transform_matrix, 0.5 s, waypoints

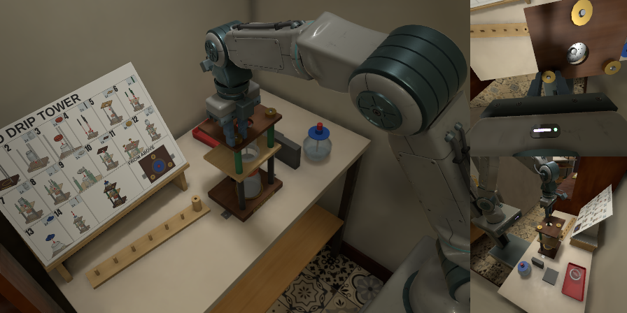R 563 63 284, -1 1 -100, -3 -100 -1, 26. Camera 88 472 844, 54 -46 -70, -69 -72 -7
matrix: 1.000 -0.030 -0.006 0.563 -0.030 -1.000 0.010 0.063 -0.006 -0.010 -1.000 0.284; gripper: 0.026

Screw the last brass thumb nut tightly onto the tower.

matrix: 0.999 -0.053 -0.007 0.563 -0.053 -0.999 0.010 0.063 -0.008 -0.010 -1.000 0.283; gripper: 0.037
